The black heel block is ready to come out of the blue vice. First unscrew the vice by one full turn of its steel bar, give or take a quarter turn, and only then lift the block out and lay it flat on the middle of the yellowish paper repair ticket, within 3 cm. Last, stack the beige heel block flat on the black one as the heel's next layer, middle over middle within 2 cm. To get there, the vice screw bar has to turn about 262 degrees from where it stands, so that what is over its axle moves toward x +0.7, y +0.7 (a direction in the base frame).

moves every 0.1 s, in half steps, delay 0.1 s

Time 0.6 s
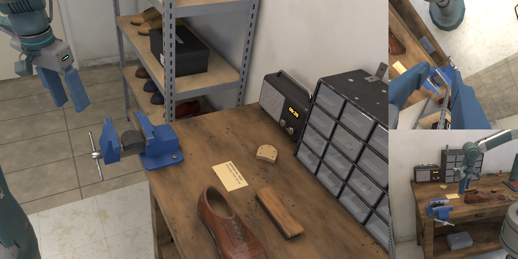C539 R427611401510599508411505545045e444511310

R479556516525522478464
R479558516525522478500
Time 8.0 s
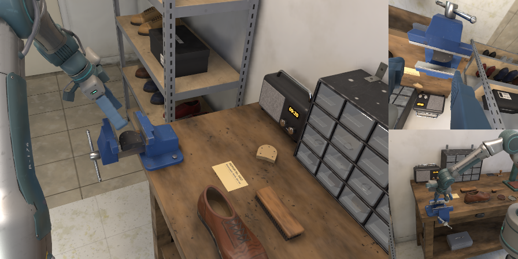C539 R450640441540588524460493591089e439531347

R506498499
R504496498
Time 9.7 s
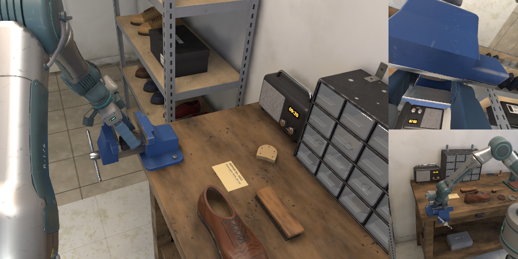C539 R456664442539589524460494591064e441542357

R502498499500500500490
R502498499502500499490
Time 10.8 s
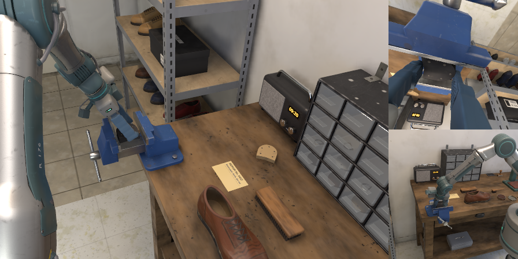C539 R455654442540589524460493591062e440538354

R527422490500502500500
R555434484500506500500
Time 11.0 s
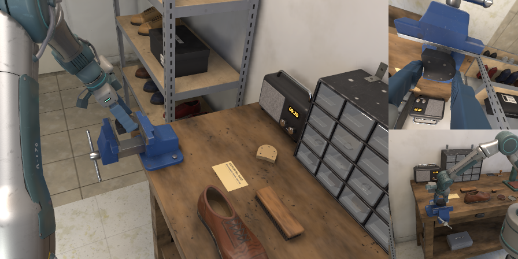C539 R456646442540589524460493591062e441534350

R584462478498508501500
R602486475500508500500
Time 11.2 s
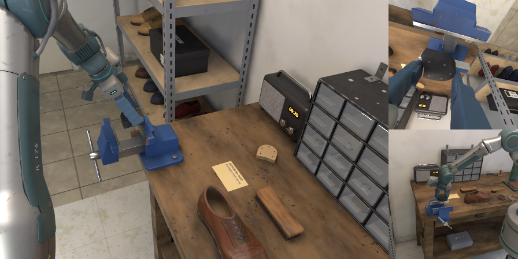C539 R463639440540589523462493592062e444531346

R609500474500508500500
R608504472500510500500
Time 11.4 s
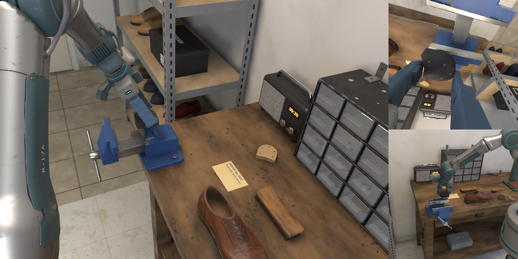C539 R474639438540589522465493593062e449529345

R606512473499510498500
R606520473499510498500
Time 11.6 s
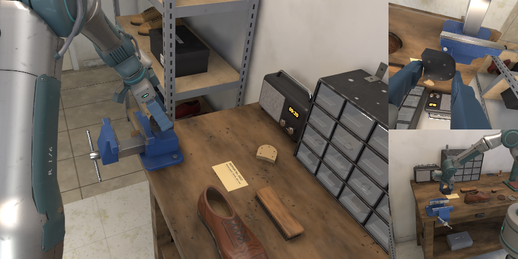C539 R485640435541589520468493595062e453528344

R603530472501508497500
R600538474502508499500
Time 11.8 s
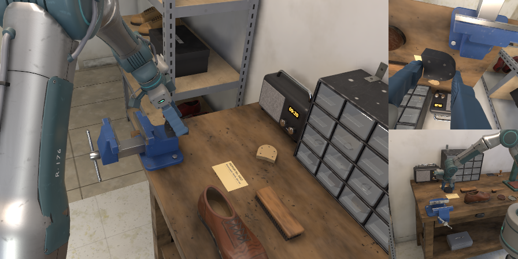C539 R496643433542589518471493596062e458529344

R595546474500510500500
R592552476500510500500
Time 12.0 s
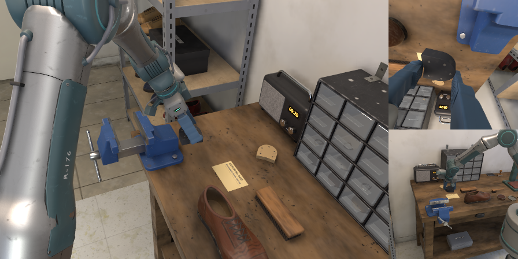C539 R507648430542589518474493596062e463530345

R587558476499508498500
R585562477501508497500
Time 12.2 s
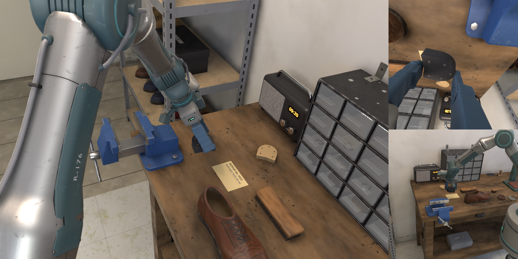C539 R516654428542589516478493597062e468533347

R580562480502508499500
R573558479500508500500
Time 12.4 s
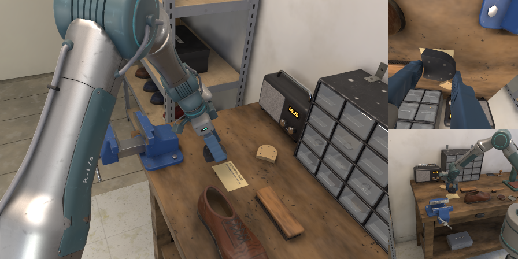C539 R527663425543589515481493598062e476539351

R557544483499506498500
R539530488501504497500
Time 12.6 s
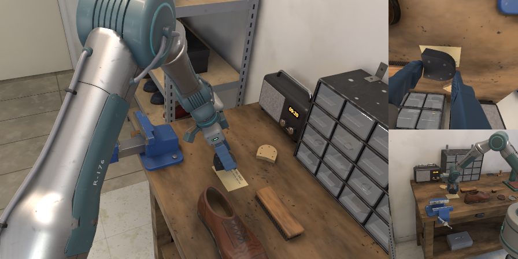C539 R533667424543589513483494598062e479541352

R521516493
R512506496500502500500
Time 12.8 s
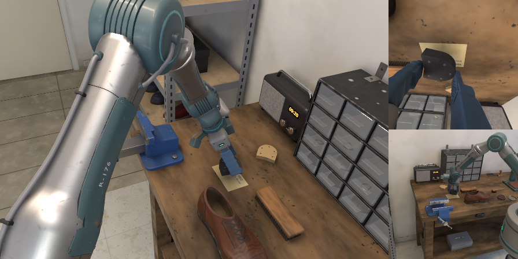C539 R536670423544589513484493599062e482544353

R504502498
hold
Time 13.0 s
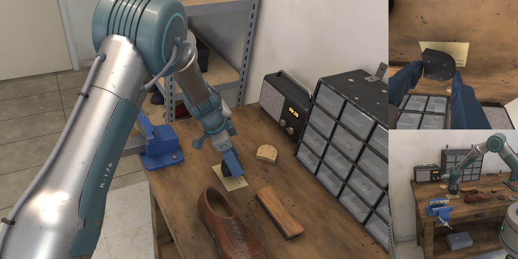C539 R537671423544589513485493599062e483545354

hold
hold
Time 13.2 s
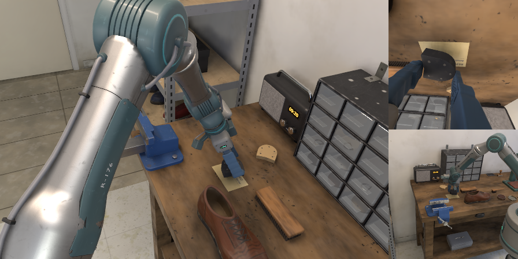C539 R537671423544589513485493599062e483545354

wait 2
R496496497
hold
R497496499
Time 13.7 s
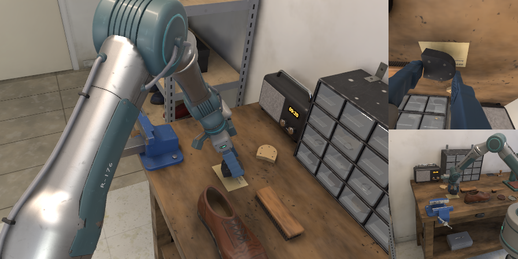C539 R537671423544589513485493599062e483545354

hold
hold
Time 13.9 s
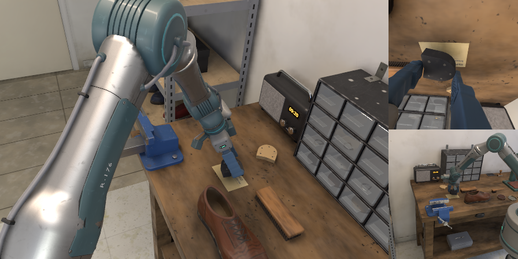C539 R537671423544589513485493599062e483545354

R497508499
R498520501
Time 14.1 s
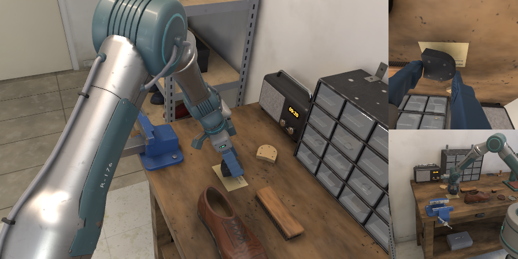C539 R537671423544589513485493599062e483545354

R499528503499502498500
R499526503
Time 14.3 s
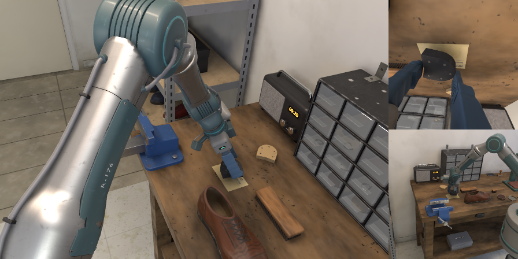C539 R537673423544589512485494599062e483546355

R498522501
R500516500502500499516
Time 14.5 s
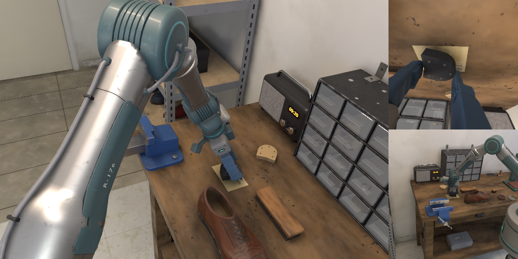C539 R537677424545589512486494599062e483549357

hold
hold
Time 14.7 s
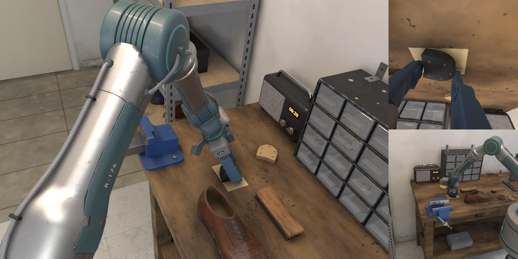C539 R537679424545589512486494599062e484550358

hold
hold
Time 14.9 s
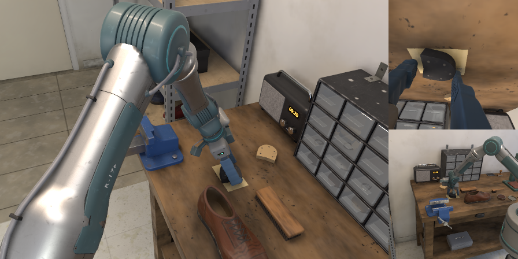C539 R537679424545589512486493599078e484550358

R498498496
hold
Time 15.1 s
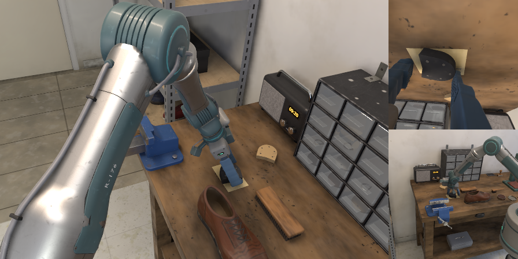C539 R537679424545589512486494599078e484550358

hold
hold
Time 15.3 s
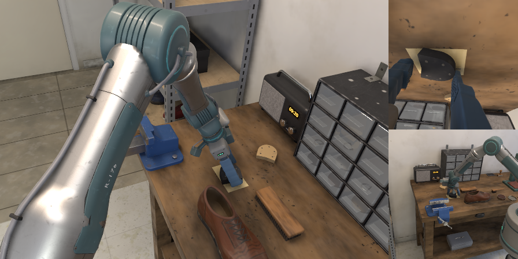C539 R537679424545589512486494599078e484550358

R497480499
R499460503500502500500
R513442516501508497500
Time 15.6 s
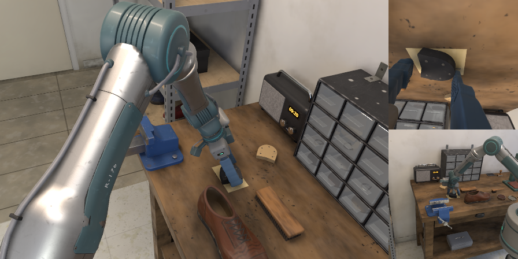C539 R537678424545589512486494599078e483550358

R531440533502518495497
R547450550502528492500
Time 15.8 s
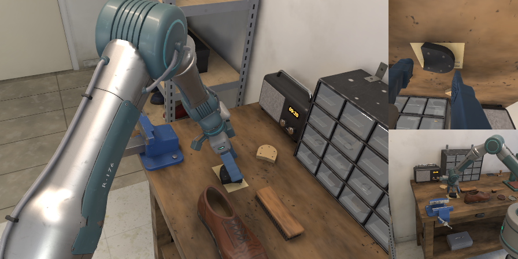C539 R538672425546588511488493599078e483547356

R558462558503534489500
R564472561501536486500
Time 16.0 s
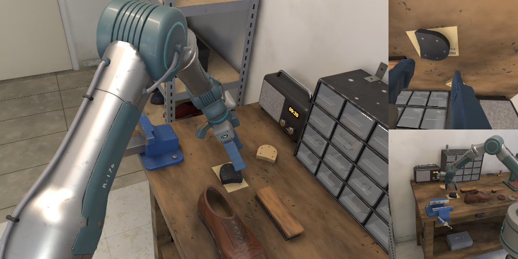C539 R543667430549587507498493600075e483550358

R566478560501534486500
R562486558501532486500
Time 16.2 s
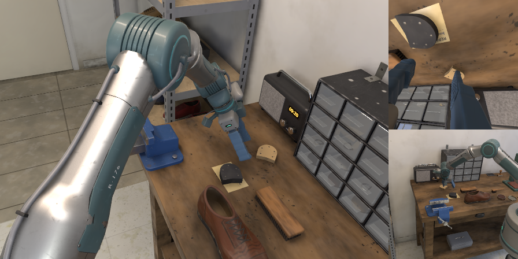C539 R550664437553585501511493599075e485557362

R557492551501532486500
R544496540501526488500
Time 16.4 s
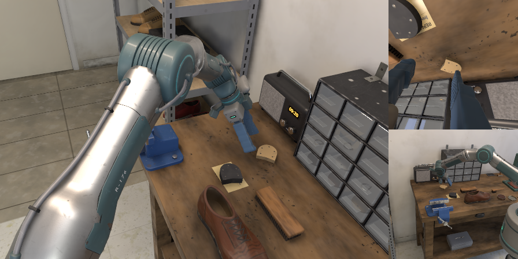C539 R556663444556583494522492597075e487568367

R533498528502518490500
R522496516501510493500
